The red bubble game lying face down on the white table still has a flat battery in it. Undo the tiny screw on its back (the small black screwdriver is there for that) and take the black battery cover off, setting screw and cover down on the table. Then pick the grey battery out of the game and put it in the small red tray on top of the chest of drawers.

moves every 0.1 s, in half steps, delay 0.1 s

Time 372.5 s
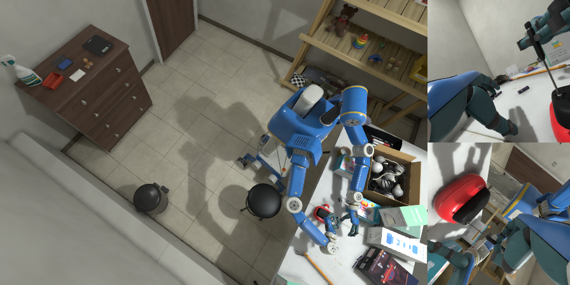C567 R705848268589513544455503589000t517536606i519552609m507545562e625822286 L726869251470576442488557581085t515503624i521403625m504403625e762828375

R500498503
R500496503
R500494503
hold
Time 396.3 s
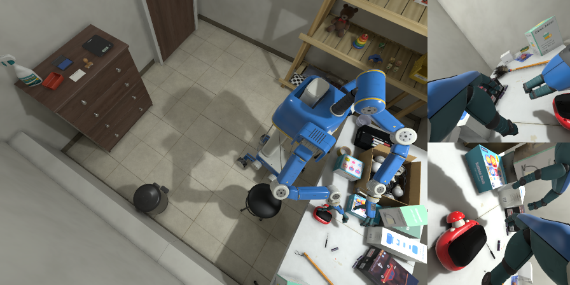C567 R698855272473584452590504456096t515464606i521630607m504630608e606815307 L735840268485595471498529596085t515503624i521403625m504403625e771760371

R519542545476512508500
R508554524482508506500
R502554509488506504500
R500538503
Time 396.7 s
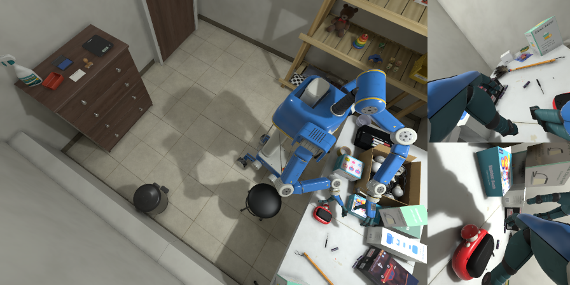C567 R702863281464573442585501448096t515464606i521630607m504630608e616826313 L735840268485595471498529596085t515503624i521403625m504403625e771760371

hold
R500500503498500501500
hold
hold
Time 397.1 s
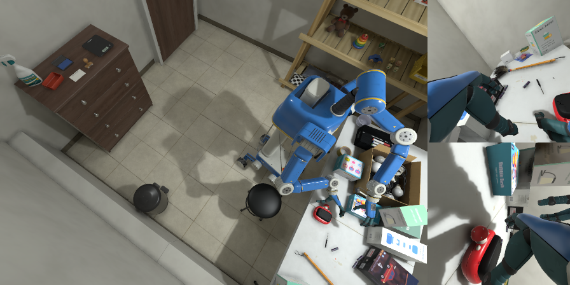C567 R702868281462570440584500446096t515464606i521630607m504630608e617828315 L735840268485595471498529596085t515503624i521403625m504403625e771760371

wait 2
R500496500
hold
R500496500
R500498500
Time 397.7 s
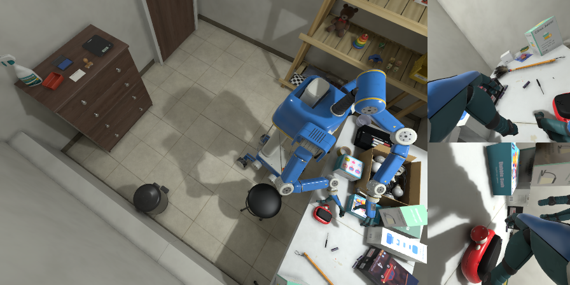C567 R702868281462570440584500446096t515464606i521630607m504630608e617828315 L735840268485595471498529596085t515503624i521403625m504403625e771760371

hold
hold
R494510492t500503503i500496503m500497503
R487524482t500502501i500499501m500499500
R483532478t500504503i500498502m500499501
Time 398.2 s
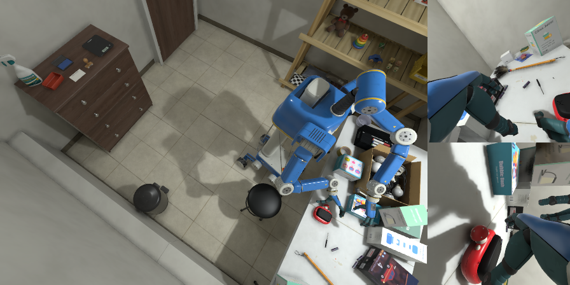C567 R702869280462570440584500446096t515464607i521629607m504630609e617827315 L735840268485595471498529596085t515503624i521403625m504403625e771760371

R483530478t500500499i500501500
R483530478t500502501i500498501m500499501
R485528481t500501501i500498501m500498502
R492516489t500500501m500499500
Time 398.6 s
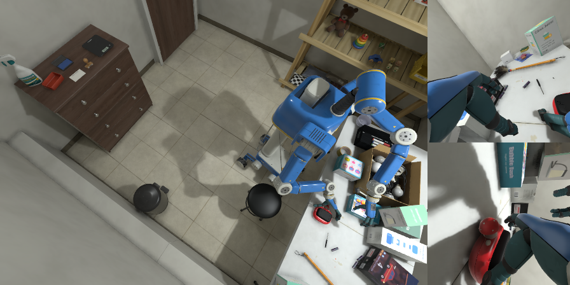C567 R698876275461570440584500446096t515466608i521628609m504628610e614827315 L735840268485595471498529596085t515503624i521403625m504403625e771760371

Rt500502502i500497502m500499500
R501498502
Rt500503502i500497502m500499501
hold
Rt500502501i500499501m500499501
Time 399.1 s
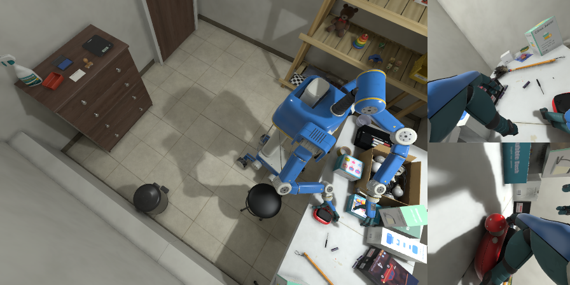C567 R697878273462570440584500446096t515469610i521624611m504627610e613826315 L735840268485595471498529596085t515503624i521403625m504403625e771760371

Rt500498499i500503499m500500501
Rt500497498i500498502m500497504
Ri500497503m500496504
Ri500495504m500495504
Ri500496504m500494504
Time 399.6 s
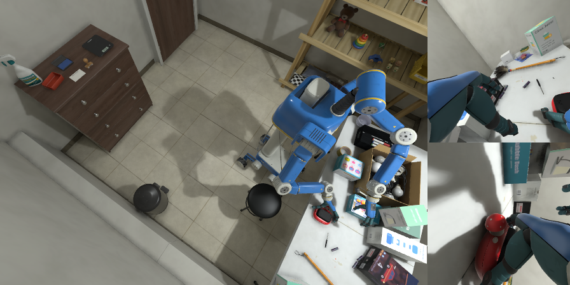C567 R698878273462570440584500446096t515467610i521622613m504624614e614826315 L735840268485595471498529596085t515503624i521403625m504403625e771760371

Ri500495504m500495504
Ri500494504m500495504
Ri500493504m500495503
Ri500498501m500494503
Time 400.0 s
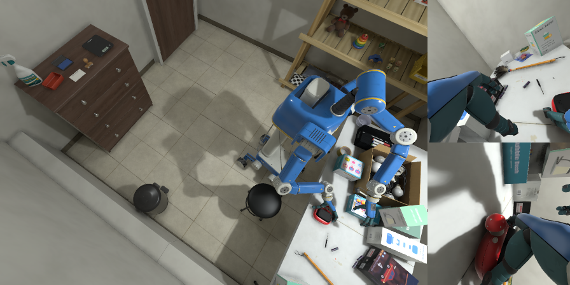C567 R698878273462570440584500446096t515467609i521617618m504618619e614826315 L735840268485595471498529596085t515503624i521403625m504403625e771760371

Rm500495503
Rm500495503
Rm500496503
Rt500501501i501499501m500499500
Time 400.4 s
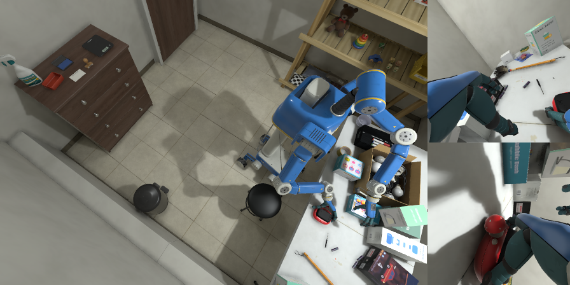C567 R698878273462570440584500446096t515467609i521615619m504612623e614826315 L735840268485595471498529596085t515503624i521403625m504403625e771760371

Rt500507505i500493503m500497500
Rt501514508i500487504m500493500
Rt501519509i500484504m500491501
Rm500492501
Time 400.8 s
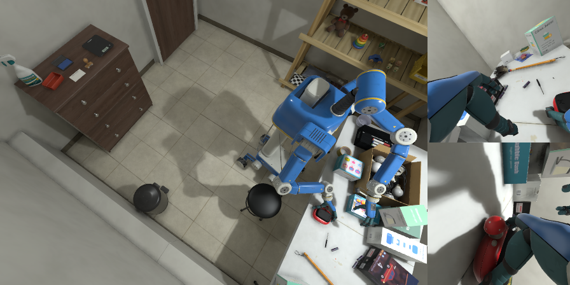C567 R698878273462570440584500446096t515473614i521609621m504609623e614826315 L735840268485595471498529596085t515503624i521403625m504403625e771760371

Rt500516507i500485505m501487503
hold
Rt499515505
Ri500484504
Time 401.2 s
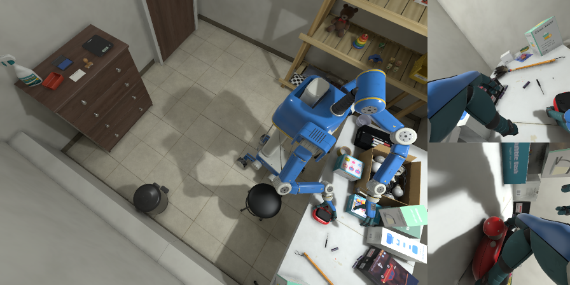C567 R698878273462570440584500446096t515477618i521607623m504606624e614826315 L734840268485595471498529596085t515503624i521403625m504403625e771760371

R498498501
R498492501t499513504i500483504m500487502
R499488498503500498500
R499484498510500493500
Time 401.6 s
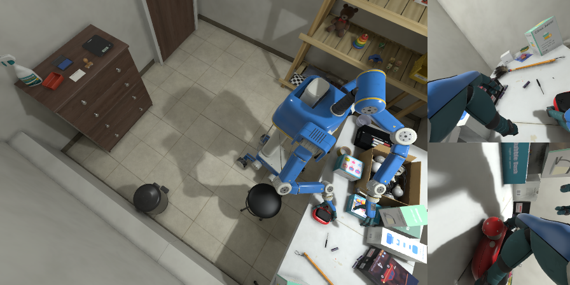C567 R697877273462571441584501446096t516478618i521607623m504606625e613826315 L735840268485595471498529596085t515503624i521403625m504403625e771760371

R498480497518502487500
R495478496525502483500t497512503
R495476494530502480500e472470483
R495476494531504479500e471468482
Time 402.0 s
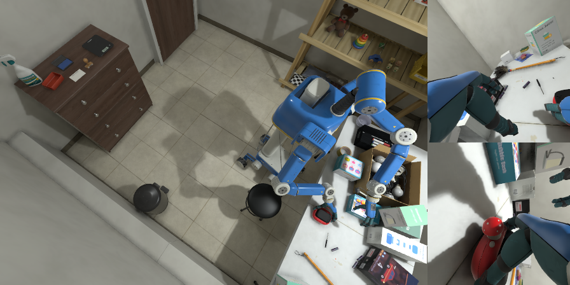C567 R697875272468582452584500445096t516478619i522607623m504606625e610824314 L734840268485595471498529596085t515503624i521403625m504403625e771760371

R495476494533504477500t496511503i499483504
R495480494533504477500
R495482494531502479500
R495482494531502479500
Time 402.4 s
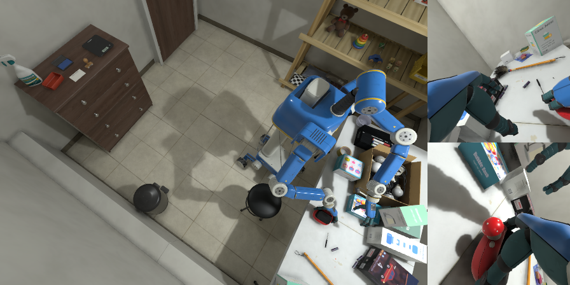C567 R697872271481594473582500443096t515477618i521606623m504606625e604817311 L735840268485595471498529596085t515503624i521403625m504403625e771760371

R492482493533504477500t497510503m501487502
R492484493533504477500
R492486493532504476500
R494488495532504476500
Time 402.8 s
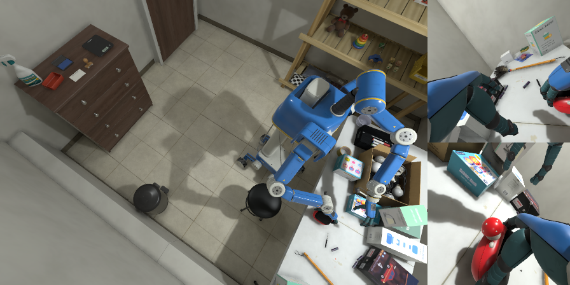C567 R696869270496600495581500442096t515477618i522606623m504605626e598811309 L735840268485595471498529596085t515503624i521403625m504403625e771760371

R492490493533504477500
R495490494533502477500
R495490494532502476500
R494492495532504476500
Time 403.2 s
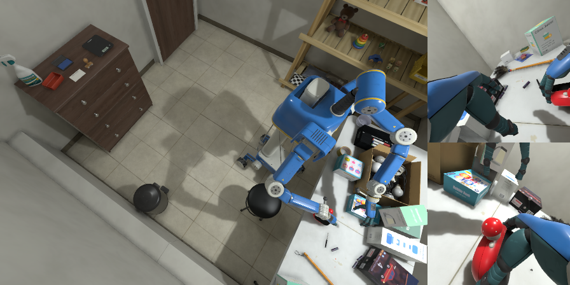C567 R695867269513598518580500440096t514477618i522605623m504605626e595806308 L734840268485595471498529596085t515503624i521403625m504403625e771760371

R494492495532504476500
R494492495532504476500t499511503m501487501
R496492495531504474500
R494494495531504474500
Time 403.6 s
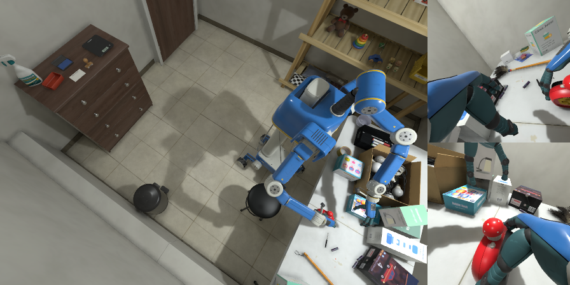C567 R695866268530588538578500438096t514477618i521605623m504605626e593805309 L735840268485595471498529596085t515503624i521403625m504403625e771760371

R495496496531502474500
R495498496530502477500
R496498498524502482500
R497496500513502490500
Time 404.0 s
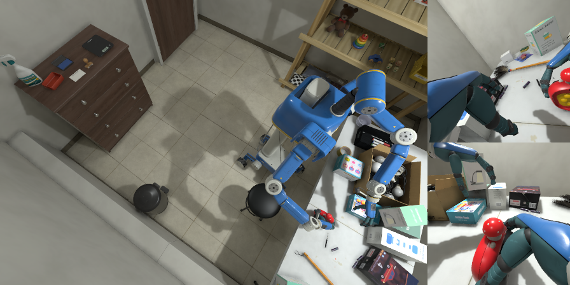C567 R694866268544572554577500436096t515476617i521605623m504605626e596812312 L735840268485595471498529596085t515503624i521403625m504403625e771760371

hold
hold
hold
Rt500511503i499483503
R501496502502500499500
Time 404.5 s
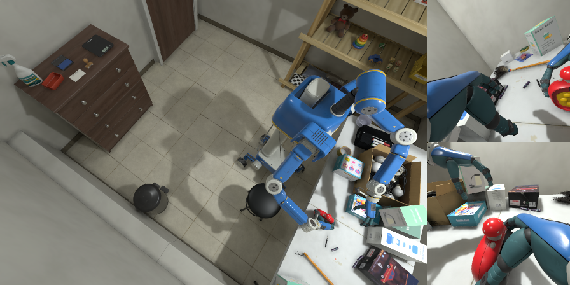C567 R694866268546569556577500436096t515476617i521605623m504605626e597815313 L735840268485595471498529596085t515503624i521403625m504403625e771760371

R500500500507500492500
R497502500513502488500
R497504500518502484500
R496504498521502481500
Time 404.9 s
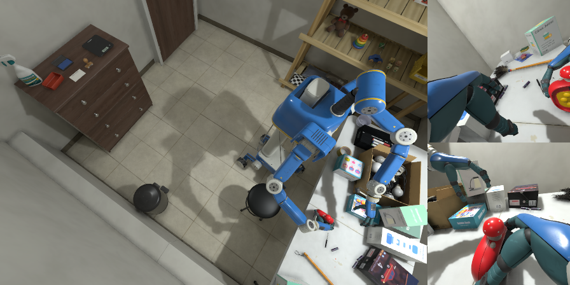C567 R694866267551562560576500436096t515476617i521604623m504604626e599817314 L735840268485595471498529596085t515503624i521403625m504403625e771760371

R496502498523502480500
R496504498524502482500
R496502498522502483500
R497502500521502481500
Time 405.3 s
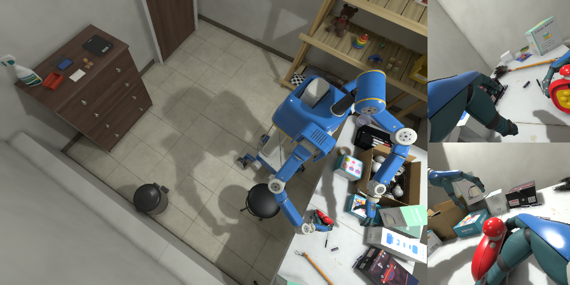C567 R693867266559544568576500434096t515476617i521604623m504604626e604822316 L735840268485595471498529596085t515503624i521403625m504403625e771760371

R497504500523504480500
R499504498523504480500
R497502500519502483500
R498500501518502484500
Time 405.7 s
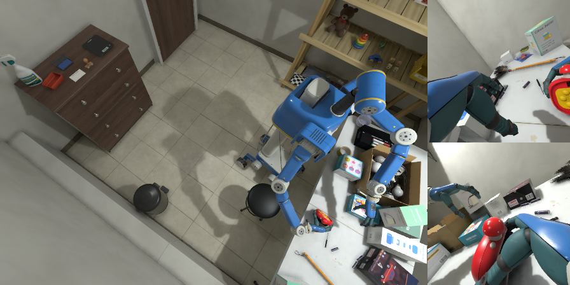C567 R693868266565525572574500433096t515476617i521604623m504604626e611826316 L735840268485595471498529596085t515503624i521403625m504403625e771760371

R497498500513502488500
R498496501508500491500
R500496503505500496500
R501496504
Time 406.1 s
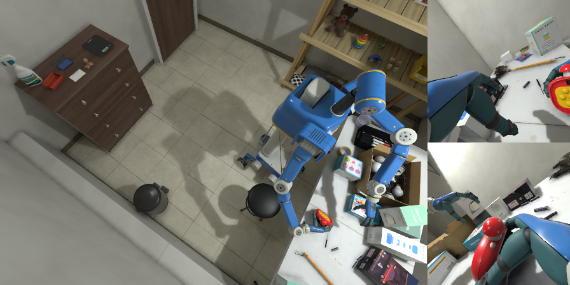C567 R693868266567513573574499432096t515476617i521604623m504604626e616828316 L735840268485595471498529596085t515503624i521403625m504403625e771760371

R500496503
hold
hold
hold
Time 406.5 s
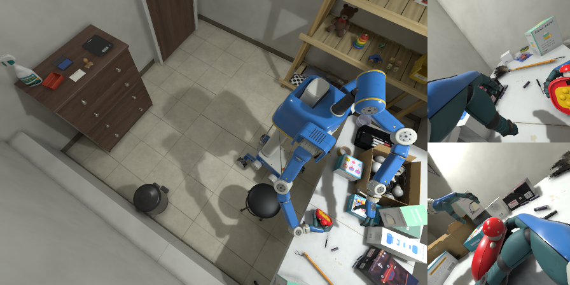C567 R693868266567512573573500432096t515476617i521604623m504604626e616828316 L735840268485595471498529596085t515503624i521403625m504403625e771760371

R501492504494500505500
R502488506486498511500
R504482509479498519500e460482500
R506478511475498524500e450474500
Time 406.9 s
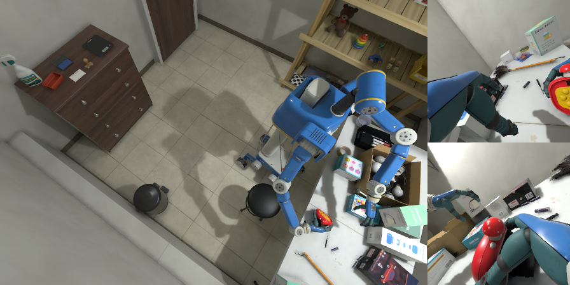C567 R693867266566520572574500433096t515476617i521604623m504604626e614828316 L735840268485595471498529596085t515503624i521403625m504403625e771760371

R506480511472500526500e450472500
R507484512469498526500e456472498
R508486511469498526500
R508488511469498526500
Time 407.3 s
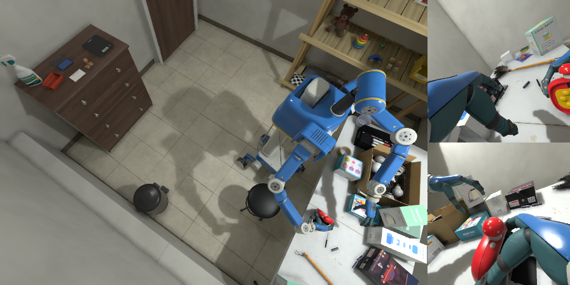C567 R694865268559546567575500434096t515476617i521604623m504604626e604822316 L734840268485595471498529596085t515503624i521403625m504403625e771760371

R508488511469500526500
R507490512471498525500
R507490512471498525500
R507492512469498526500
